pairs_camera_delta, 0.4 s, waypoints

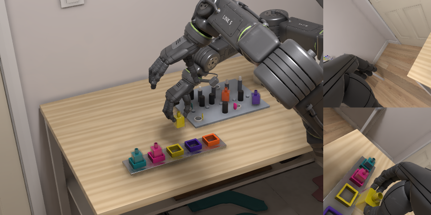R 52 27 1665, 4 86 51, -92 23 -31, 27, tips 13 19 104, 20 57 105, 6 58 105, -8 35 47, -19 35 43. L 32 -63 1253, 4 86 50, 100 -4 -1, 81, tips 13 10 103, 18 -89 104, 3 -90 105, -11 -90 102, -24 -88 86. Base. Camera 993, -4 -86 -51

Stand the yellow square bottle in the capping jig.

R: position x=-14 y=+54 z=-6 rotation rx=-0.1 ry=-1.7 rz=-1.1 grip=-15 thumb thumb_x=+1 thumb_y=+12 thumb_z=-3 index index_x=-1 index_y=-7 index_z=-2 middle middle_x=+0 middle_y=-5 middle_z=-1 ring ring_x=+0 ring_y=+0 ring_z=+0 little little_x=+0 little_y=+0 little_z=+0 | L: position x=+0 y=+0 z=+0 | base forward=+0 left=+0 turn_left=+0.0
